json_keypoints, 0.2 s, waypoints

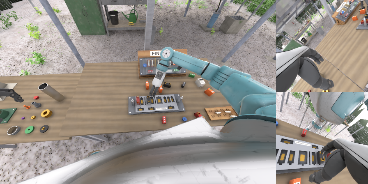R 396 -240 90, -1 -1 -100, -64 77 0, 77, tips 16 1 124, 21 92 125, 4 92 125. L 388 400 264, 1 0 -100, -87 50 -1, 66, tips 15 -6 124, 21 -88 125, 4 -87 125. Base. Head -18 57. Camera 110 -22 588, 52 -17 -84, -31 -95 0
{"right": {"points": [398.1, -239.1, 209.5, 427.2, -277.0, 89.3, 365.6, -202.6, 89.7], "thumb": [15.5, 0.6, 124.2], "index": [20.8, 92.0, 125.3], "middle": [3.8, 92.2, 125.5]}, "left": {"points": [387.7, 400.9, 383.6, 351.1, 421.9, 263.3, 425.8, 378.8, 263.9], "thumb": [15.1, -6.1, 124.2], "index": [21.3, -87.5, 125.0], "middle": [4.2, -87.3, 125.0]}, "base": [0.0, 0.0, 0.000], "head": [-0.313, 0.993]}

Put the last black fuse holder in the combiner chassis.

{"right": {"points": [430.5, -314.4, 209.3, 424.6, -361.8, 89.2, 434.8, -266.1, 89.5], "thumb": [15.6, 0.2, 124.1], "index": [21.2, 93.0, 125.2], "middle": [3.9, 93.1, 125.4]}, "left": {"points": [387.7, 400.5, 382.8, 350.9, 421.6, 262.6, 425.7, 378.4, 263.1], "thumb": [14.9, -6.2, 124.2], "index": [21.3, -87.6, 125.0], "middle": [4.3, -87.3, 125.0]}, "base": [-0.1, -0.3, 0.000], "head": [-0.301, 0.993]}
